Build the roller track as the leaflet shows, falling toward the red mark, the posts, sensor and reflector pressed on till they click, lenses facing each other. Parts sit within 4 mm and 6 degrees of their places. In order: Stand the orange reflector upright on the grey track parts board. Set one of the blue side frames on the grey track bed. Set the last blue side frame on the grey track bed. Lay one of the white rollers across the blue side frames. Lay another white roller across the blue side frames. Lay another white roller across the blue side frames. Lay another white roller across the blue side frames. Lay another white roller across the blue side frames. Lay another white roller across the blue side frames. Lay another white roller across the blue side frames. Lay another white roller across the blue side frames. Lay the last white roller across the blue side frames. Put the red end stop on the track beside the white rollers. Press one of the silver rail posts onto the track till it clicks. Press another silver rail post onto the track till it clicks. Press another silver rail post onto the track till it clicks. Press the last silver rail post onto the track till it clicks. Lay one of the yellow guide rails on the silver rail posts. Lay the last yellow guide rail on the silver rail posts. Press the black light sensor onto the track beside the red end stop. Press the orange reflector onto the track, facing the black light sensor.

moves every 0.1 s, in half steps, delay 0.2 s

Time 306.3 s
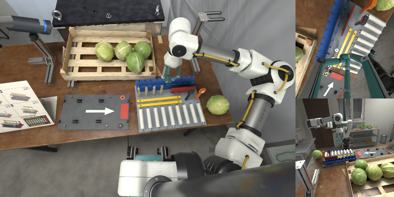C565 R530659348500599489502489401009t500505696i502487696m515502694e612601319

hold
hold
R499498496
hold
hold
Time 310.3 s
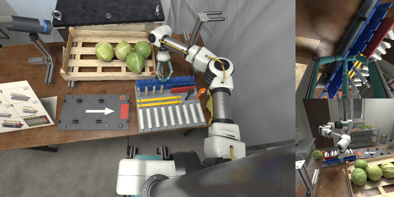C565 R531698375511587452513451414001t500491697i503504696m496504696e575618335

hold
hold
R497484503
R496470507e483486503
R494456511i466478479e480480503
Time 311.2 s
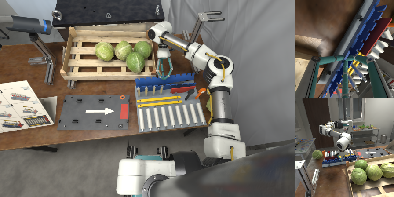C565 R530693377511587452513451414000t500491697i504504696m497504696e573615335

hold
hold
hold
hold
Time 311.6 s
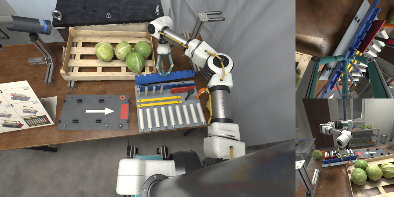C565 R530688378511587452513451414000t500491697i503504696m497504696e571612335

R496476496506502500500
R494454491513504502500
R489426486521506504500
R479412481528508506500e564440480
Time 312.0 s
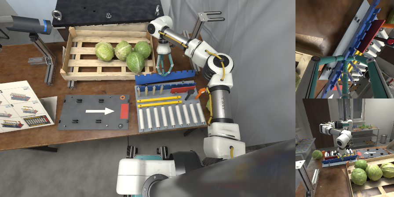C565 R530686379510588453512452413000t500491697i504504696m497504696e574610335

R466408480531510506500e555434477
R451414478531512506500e541436476
R435424477532512505500e526446480
R424434476532512505500e509452486
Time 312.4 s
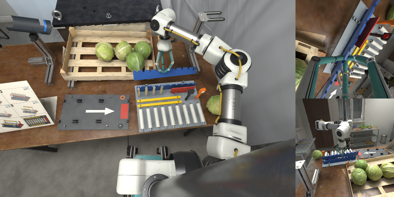C565 R527675377506594466510466407000t500491697i503504696m497504696e583602332

R413448476532512505500e492458491
R404458476530510505500e479464496
R400470478523508503500e462470501
R403480480517506503500
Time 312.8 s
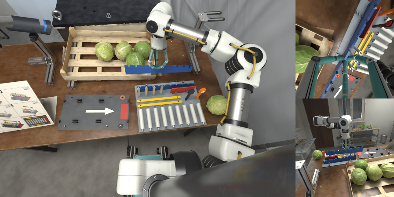C565 R515664375502599485503484401000t500491697i504504696m497504696e585593329

R417486486510504502500
R434490489
R459492492
hold
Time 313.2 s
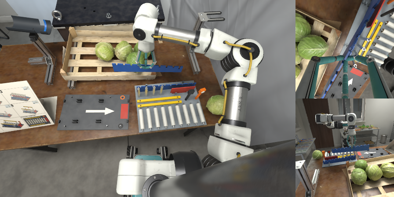C565 R498661373500600496500496400000t500491697i503504696m497504696e578588329

hold
hold
hold
B498505500
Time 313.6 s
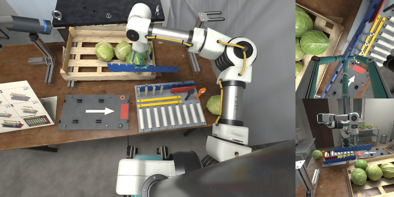C565 R494660372500600496499496400000t500491697i503504696m497504696e574588330

B494515500
B489525500
B485535499
B481543499
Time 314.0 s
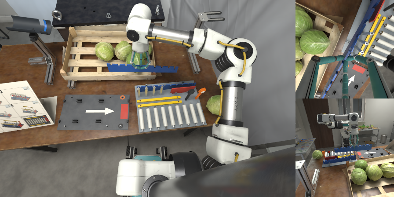C565 R492661371499600496499496400000t500491697i504504696m497504696e571588329

R490496498501500499500 B478550499
B476554500
B475557500
B474559499
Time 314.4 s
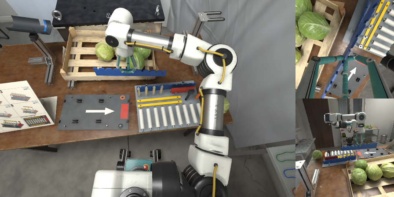C565 R473661363500600496499496400000t500491697i504504696m497504696e552588321

R504494499 B474559499
B474558499
B476554500
B478549500
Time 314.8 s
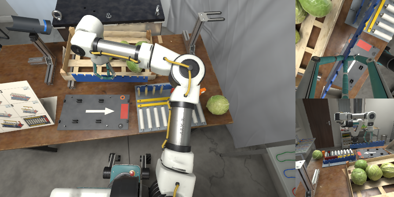C565 R443660351500600497499497400000t500491697i503504696m497504696e521588307

B481543499
B485535499
B489525500
B493515500
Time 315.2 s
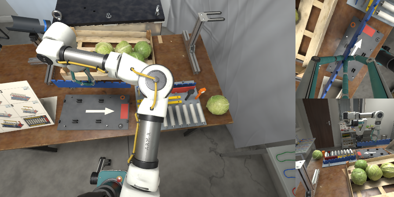C565 R424660343500600497499497400000t500491697i504504696m497504696e506588300

hold
hold
hold
hold
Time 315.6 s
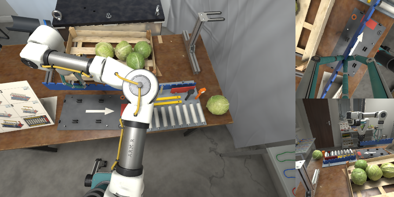C565 R417660340501600497499497400000t500491697i504504696m497504696e499588297

hold
hold
hold
hold
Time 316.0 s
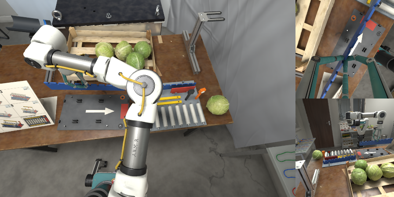C565 R418660340500600497499497400000t500491697i504504696m497504696e498588297

hold
R497498497
R500516494
R500540492
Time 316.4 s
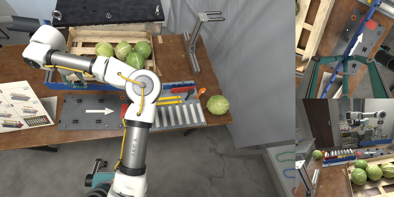C565 R418660340500600497499497400000t500491697i503504696m497504696e498588297

R501574493501500499500
R501602496503500500500e507548513
R499618496503500500500
R499616496503500500500
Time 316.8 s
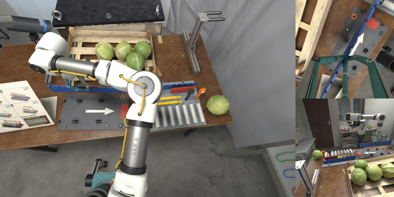C565 R418669339500600497499497400000t500491697i504504696m497504696e499592298

R499596496
R499572496503500500500
R499540496
hold
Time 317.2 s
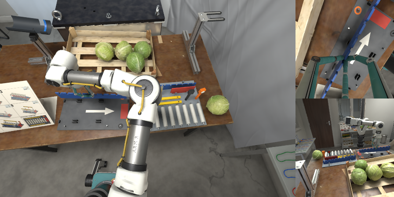C565 R418690339500600498499498400000t500491697i504504696m497504696e500603301

hold
hold
R499496499
hold
hold
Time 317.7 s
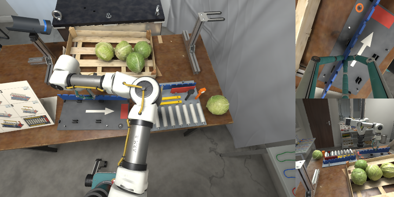C565 R418692339500600499499499400000t500491697i504504696m497504696e500604301

R499500499
R497504500501498499500e497500500
R496512499e496506501
R496518499e494510503
R497524497e497514503
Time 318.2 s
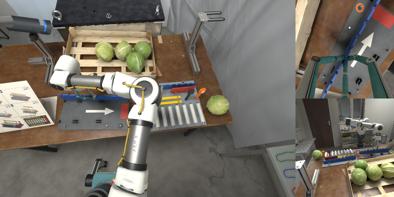C565 R418693339501600499499499400000t500491697i504504696m497504696e500604301

R499524499e497516503
R500524497e497516503
R500520497e497516503
R499512499e499512501
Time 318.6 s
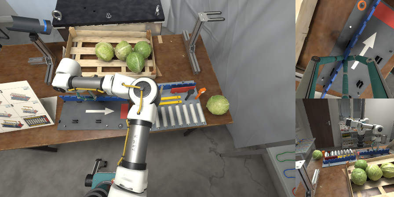C565 R418698339501600499500499400000t500491697i504504696m497504696e499606301

R499504499e499506501
hold
hold
hold
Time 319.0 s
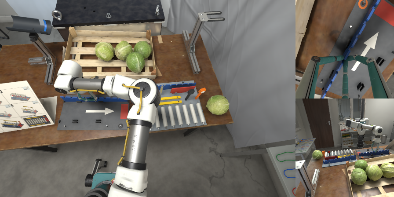C565 R418700339501600499500499400000t500491697i504504696m497504696e499608301

R497500497t500523490i474483485m526483485
Rt500508497i491494496m509494496
Rt500499500i501500500m499500500
Rt500499500i501501500m499501500
R499496499
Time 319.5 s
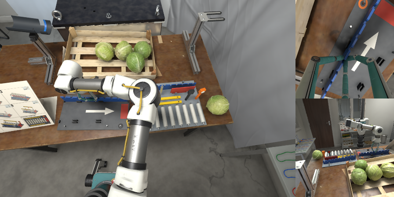C565 R418700339501600500500500400001t500491697i504504696m496504697e499608301

R499478499
R499454499500502500500t500499500i501500500m499500500
R499424499500506500500t500498500
R499404499500514500500e503452492
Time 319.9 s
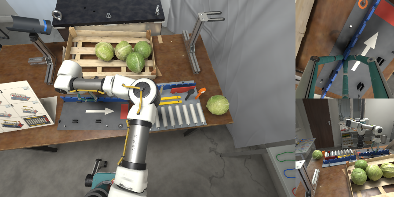C565 R418699339501600499500499400006t500489697i506506697m494506697e499606301

R501396499500524500500i504502501m496502501e503444489
R504396499500536500500t500498501i506502501m494502501e504444487
R508400500500544500500t500497502i506502502m493502502e506446486
R513402502500546500500t500497502i504501502e506450486
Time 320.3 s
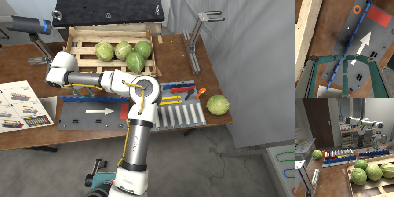C565 R418686340500600500493500400009t500487697i508506697m493506697e500600300

R517402503500546500500t500498501i503501501m497501501e512450483
R523404503499546499500e510452482
R530406505500548500500e519454479
R538410508500548500500e519454479
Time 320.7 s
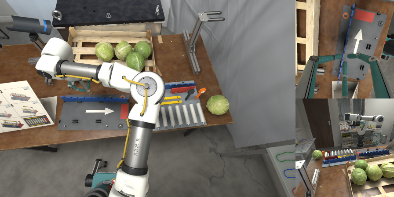C565 R420669340500600500467500406020t500483699i514508699m486508699e502590297

R547418508500548500500
R556422512499546499500
R566430514499546499500
R573440512499546499500
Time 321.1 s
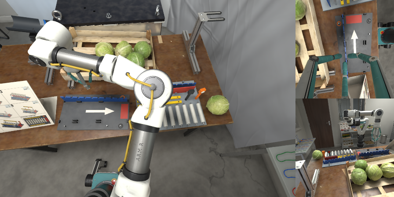C565 R427654341500600500442500419021t500483699i515509699m486509699e505582293

R582454518500548500500e547480474
R586466519500548500500e548486475
R590478518501548499500e553492474
R592488517501546499500e550496477
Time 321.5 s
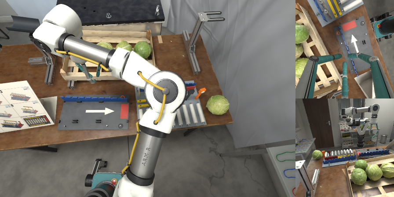C565 R439644344500600499422499438021t500483699i515509699m485509699e513578289

R593494518500546497500
R593496518499546499500
R592496519500548500500
R592496519501548499500e544508479
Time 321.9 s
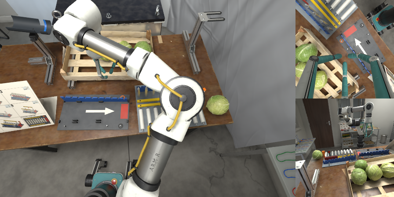C565 R455641348500600500408499462021t500483699i515509699m485509699e522576284

R593498518501548499500e540502478
R592496519501546499500
R592498519500546500500
R595498519500546500500
